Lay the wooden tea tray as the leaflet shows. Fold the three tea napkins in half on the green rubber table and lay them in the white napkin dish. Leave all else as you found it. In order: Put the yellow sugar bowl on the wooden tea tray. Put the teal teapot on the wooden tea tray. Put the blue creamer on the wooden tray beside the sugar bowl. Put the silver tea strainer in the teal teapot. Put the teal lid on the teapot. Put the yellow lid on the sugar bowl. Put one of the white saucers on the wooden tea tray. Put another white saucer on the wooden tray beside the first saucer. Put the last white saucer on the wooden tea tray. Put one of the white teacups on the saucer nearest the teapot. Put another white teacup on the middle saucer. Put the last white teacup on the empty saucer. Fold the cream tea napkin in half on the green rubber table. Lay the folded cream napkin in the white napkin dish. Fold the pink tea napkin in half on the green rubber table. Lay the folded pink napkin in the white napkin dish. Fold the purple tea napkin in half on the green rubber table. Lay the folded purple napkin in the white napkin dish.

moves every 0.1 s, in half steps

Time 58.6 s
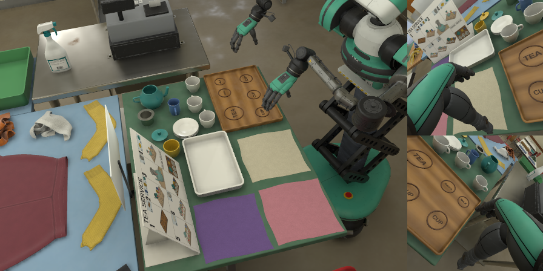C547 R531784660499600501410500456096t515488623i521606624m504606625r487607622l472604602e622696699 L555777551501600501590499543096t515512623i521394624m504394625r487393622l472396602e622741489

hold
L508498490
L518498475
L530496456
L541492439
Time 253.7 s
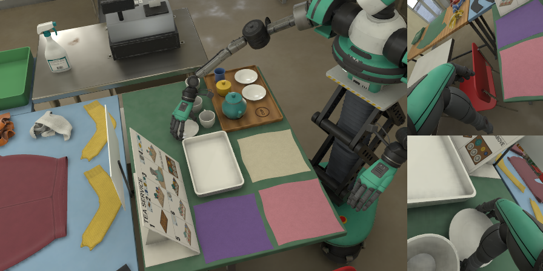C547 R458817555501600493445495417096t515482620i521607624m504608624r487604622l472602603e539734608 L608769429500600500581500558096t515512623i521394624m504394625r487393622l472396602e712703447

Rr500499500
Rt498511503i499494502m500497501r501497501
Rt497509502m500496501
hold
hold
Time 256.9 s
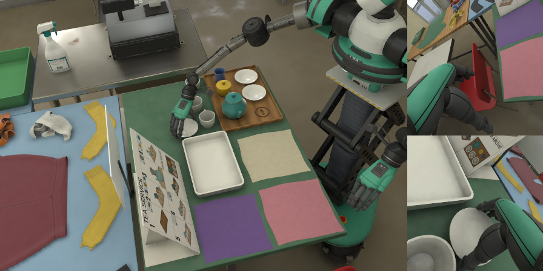C547 R458814556501600493445495417096t515485622i521609623m504609624r487606621l472602604e538733610 L608769429500600500581500558096t515512623i521394624m504394625r487393622l472396602e712703447

R500496500
hold
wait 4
R502500500
Rt497508501i500494502r500495501
hold
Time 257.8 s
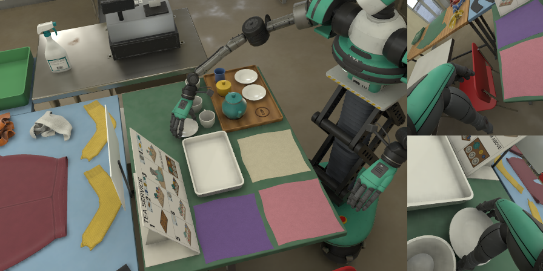C547 R458814556501600493445495417096t515486622i521609623m504609624r487606621l472602604e538732610 L608769429500600500581500558096t515512623i521394624m504394625r487393622l472396602e712703447

hold
hold
R500492500
R500486500
R500476500
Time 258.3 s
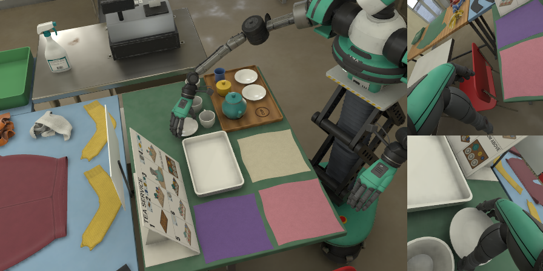C547 R458812556501600493445495417096t515486622i521609623m504609624r487606621l472602604e538732611 L607769429500600500581500558096t515512623i521394624m504394625r487393622l472396602e712703447

R502468500
R502460500t498506501r501494502
R506456499
R517452492500498500500e499466533
R528452488500496500500e500464537
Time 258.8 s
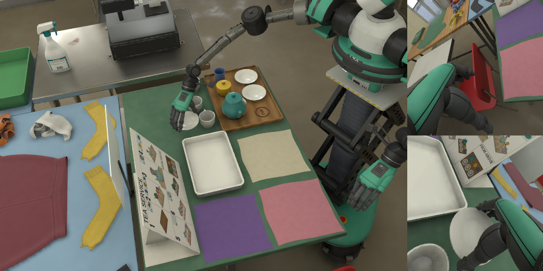C547 R461801554501600493446495416096t515486621i521609623m504609624r487606622l472602604e538725619 L607769429500600500581500558096t515512623i521394624m504394625r487393622l472396602e712703447

R539460483500496498500e504468536
R551470479500496498500i499493502m500494501r501495501e505474534
R554474476500494498500
R555480480500492498500
R559484481498492498500
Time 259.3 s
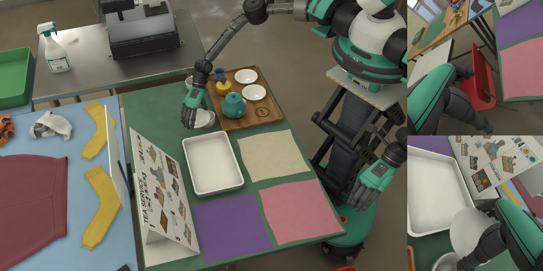C547 R475794549502600493450495413096t515486621i521608623m504609624r487606622l472602604e540718628 L608769429500600500581500558096t515512623i521394624m504394625r487393622l472396602e712703447

R564490482500490500500
R562490484500490500500
R560490485500490498500
R562492484500490498500
R564492484500490500500
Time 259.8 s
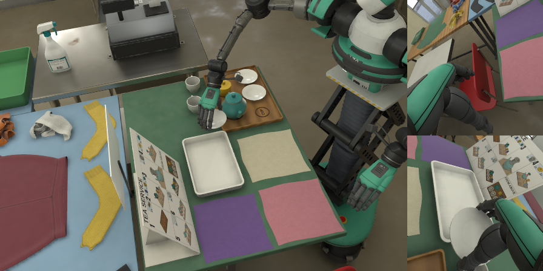C547 R492792544502600493458495409096t515486621i521608623m504609624r487606622l472602604e543715634 L608769429500600500581500558096t515512623i521394624m504394625r487393622l472396602e712703447

R563492488500490500500
R562494492500492498500
R564498500
R568498503
R569500505
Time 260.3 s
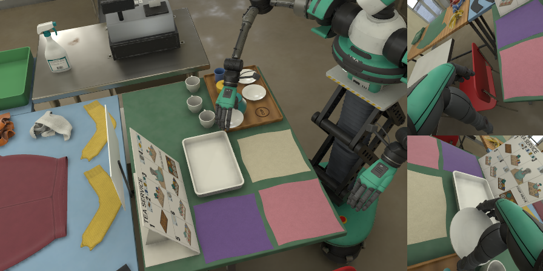C547 R509791544502600493462495408096t515486621i521608623m504609624r487606622l472602604e547713641 L607769429500600500581500558096t515512623i521394624m504394625r487393622l472396602e712703447

R567500508
R565502508
R561502509
R561506515
R560508522
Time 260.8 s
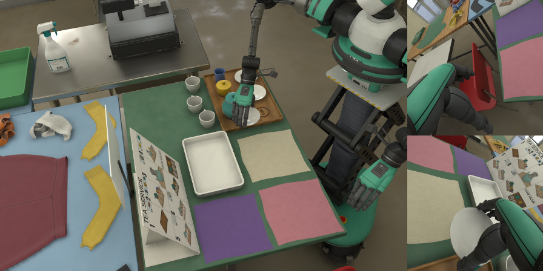C547 R525792546502600493462495408096t515486621i521608623m504609624r487606622l472602604e552711647 L608769429500600500581500558096t515512623i521394624m504394625r487393622l472396602e712703447

R557512526
R552512532
R549514536
R550518540
R544520541
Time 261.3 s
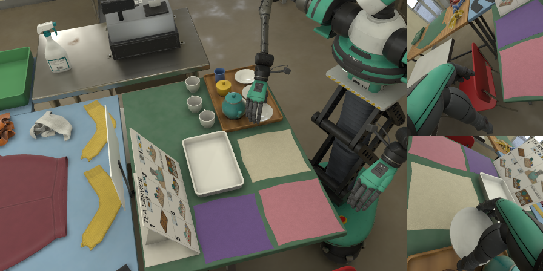C547 R541796556502600493462494408096t515486621i521608623m504609624r487606622l472602604e559708654 L608769429500600500581500558096t515512623i521394624m504394625r487393622l472396602e712703447

R536520543500502500500
R527522549502508500500
R520524555502514498500e534490525
R515528558500516498500
R510530555500516500500
